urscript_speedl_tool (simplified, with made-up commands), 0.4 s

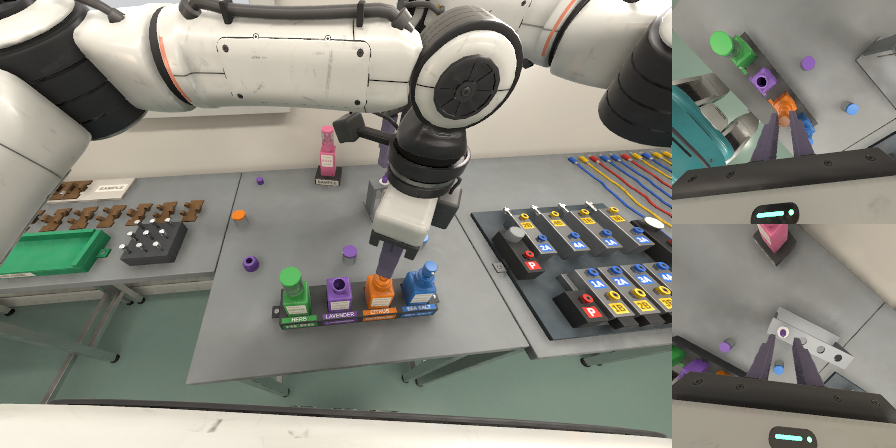R 126 308 456, 0 100 0, 85 0 52, 32. L 81 312 183, -1 100 0, 43 0 90, 20. Base. Camera 485, 0 77 64, 100 0 0

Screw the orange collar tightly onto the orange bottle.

right: speedl(in_tool([0.001, -0.001, 0.020, 0.00, 0.00, -0.01]), a=5)
right: rq_move(192)
left: speedl(in_tool([-0.002, 0.000, 0.005, 0.00, -0.01, -0.01]), a=5)
left: rq_move(240)
set_base([0.000, 0.000, 0.000])
